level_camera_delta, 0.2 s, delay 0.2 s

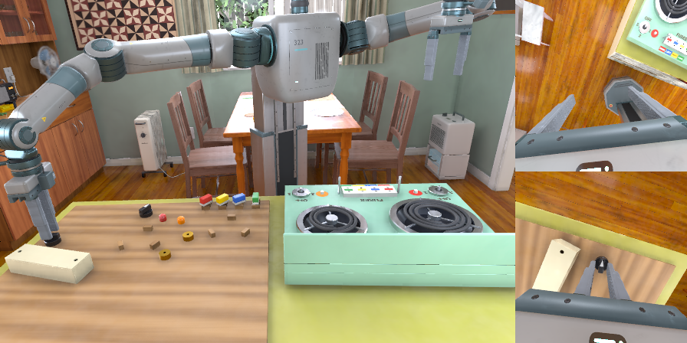R -562 461 740, 0 100 0, -10 0 99, 28. L 572 177 1094, 0 100 0, -89 0 -46, 128. Base. Camera 507, -2 40 92, 100 5 0

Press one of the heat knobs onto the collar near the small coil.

R500513500500500500500 L500500500 B500500500
